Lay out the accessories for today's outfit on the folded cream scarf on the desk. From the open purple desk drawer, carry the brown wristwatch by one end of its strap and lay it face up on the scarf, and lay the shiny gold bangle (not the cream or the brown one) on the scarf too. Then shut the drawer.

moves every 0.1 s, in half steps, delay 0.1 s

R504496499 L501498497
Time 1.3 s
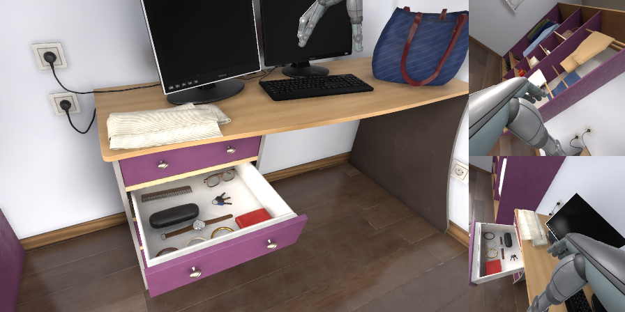C534 R557539440500600500406500535114t518487647i525624648m505625649r485625645l467623622e661453441 L434550245479507598598497521114t518513647i525376648m505376649r485375645l467377622e547562163

Rm500498500
Ri497500500m500477498r500488501l500497501
Ri495500500m500448482r500451492l502474508 L502498499
Ri494500499m502436454r502430465l507437495
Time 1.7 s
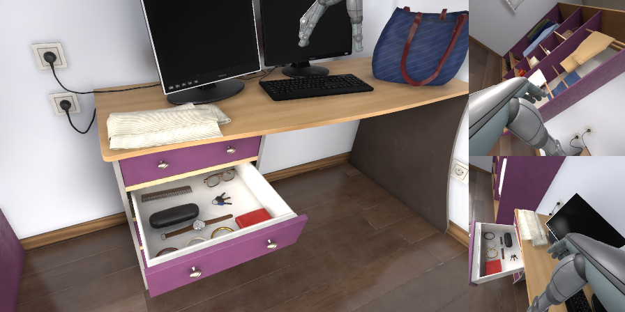C534 R557539440500600500406500535111t518487647i523624648m505609648r485616646l467620624e661453441 L434550245479507598598497521114t518513647i525376648m505376649r485375645l467377622e547562163

Rm503455450r503442437l509429462
Ri498502499m502481465r503473449l506455446
Rl501488458
Rm500499492l500500484
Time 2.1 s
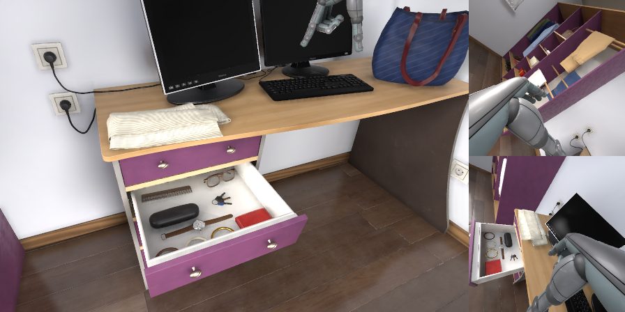C534 R557539440500600500406500535081t518487647i518620649m507552595r488547585l475545583e661453441 L434550245479507598598497521114t518513647i525376648m505376649r485375645l467377622e547562163

Ri499500500m500500494r500501495l500501493
R504504499501502502500t500503501i500496500
R498514494501506504500t500507501i500493500
R495526491501508504500t500510501i500491500
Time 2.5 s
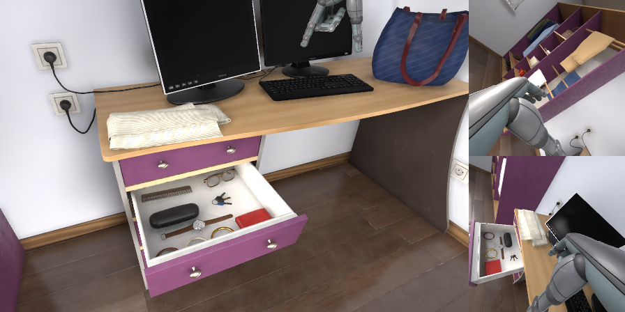C534 R557540440500600500407500536078t518489647i518617649m507552588r488548579l474546571e662454441 L434550245479507598598497521114t518513647i525376648m505376649r485375645l467377622e547562163

R489532489501508504500t500511500i500490500
R487540488502510506500t500510500i500490500
R482546486502514506500t500510500i500489498
R479552485503516507500t500510500i500490492
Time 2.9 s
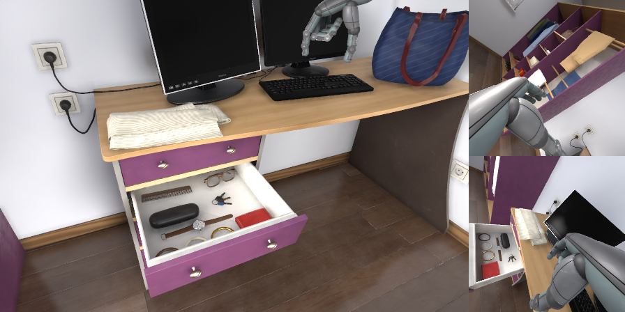C534 R555546438497600501409497541058t518502648i518604649m507552588r488548579l474546571e665479443 L434550246479507598598497521114t518513647i525376648m505376649r485375645l467377622e547562163

R476556483503516507500t500510495i500490486
R476562483504518509500t500511488i501491483
R474568482504520509500t500510484i501491489
R472572478504520509500t500507487i501491495
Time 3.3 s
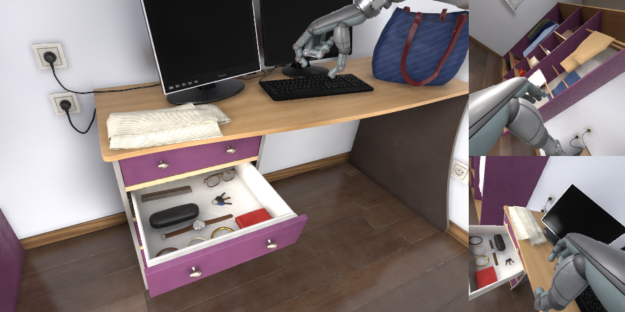C534 R550556436492600503414492550036t519517640i519590632m507552588r488548579l474546571e663509438 L434550245479507598598497521114t518513647i525376648m505376649r485375645l467377622e547562163

R470576477504522509500t501507491i501490499
R468580478504522509500t501508496
R468582478504524511500t502509498i501495500
R467586476504524511500t501508499i500495500
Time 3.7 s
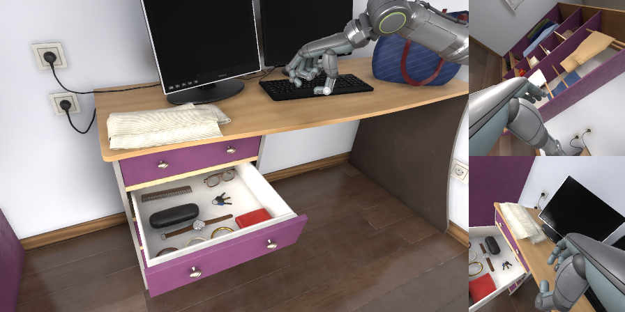C534 R544570433487599505422487561021t519527629i520579630m507552588r488548579l474546571e656539424 L434550245479507598598497521114t518513647i525376648m505376649r485375645l467377622e547562163

R465592477505526513500t501506499
R463598476505528513500t500501500i500498500
R460604475505530513500t500501500
R458608473505530513500t500502500
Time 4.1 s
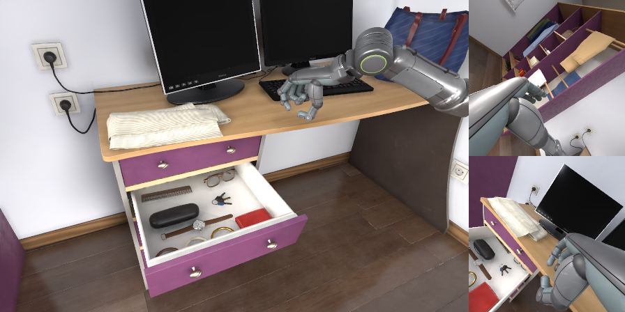C534 R537586429481598510433480572013t520533628i521576630m507551588r488548579l474546571e649563402 L434550245479507598598497521114t518513647i525376648m505376649r485375645l467377622e547562163

R453614473505530513500t500501499i500497499r500500499
R449618473504530511500t501507497i502491496m500500498r500500497l501501498
R442618473502526506500t500502500i500499500m500500501r500500499l501500500
R435616476498522501500r500500501
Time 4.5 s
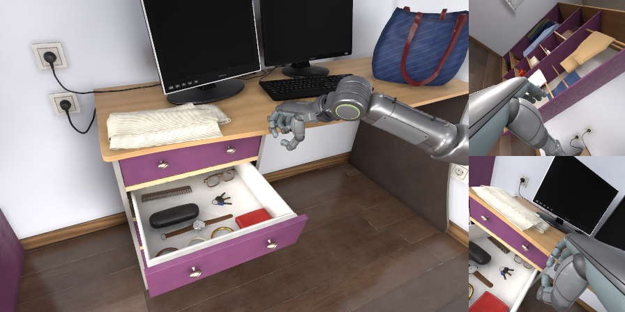C534 R529606425477596515449475582006t521538626i522571628m507551587r488548577l475547570e638578376 L434550245479507598598497521114t518513647i525376648m505376649r485375645l467377622e547562163

R428612481493516494500i499505502l500500501
R424610486489512489500
R417606491486508482500i500501500
R414604495483504479500
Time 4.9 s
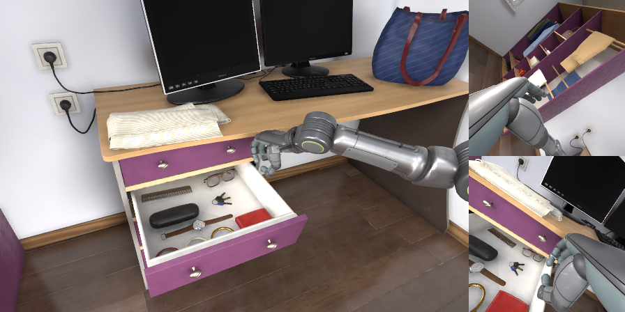C534 R516626421483598513456481588009t520537628i521575630m507551589r488548579l475547571e622581364 L434550245479507598598497521114t518513647i525376648m505376649r485375645l467377622e547562163

R419600495482502477500
R429596495483500479500
R447596497487500484500
R466600500492500490500
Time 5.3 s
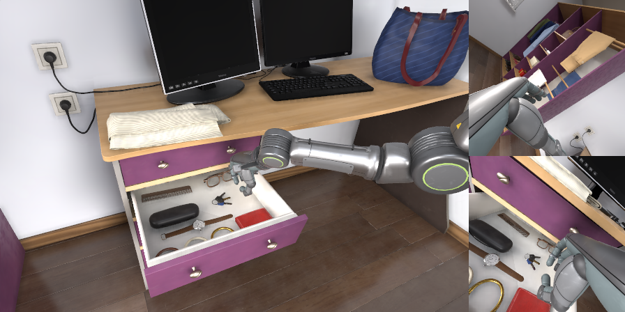C534 R502644419497600503455496589009t520537628i521575630m507551589r488548579l475547571e600577367 L434550245479507598598497521114t518513647i525376648m505376649r485375645l467377622e547562163

R484592502496502495500
R494574502
R501546502
R503522501
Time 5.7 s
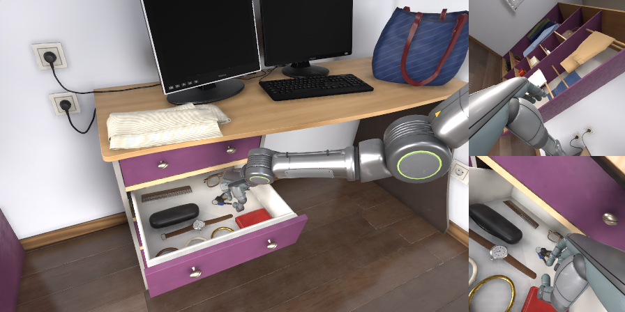C534 R499660419500600500456500590009t520537628i521575630m507551589r488548579l475547571e587572369 L434550245479507598598497521114t518513647i525376648m505376649r485375645l467377622e547562163

hold
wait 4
R503498503
R503496503
hold
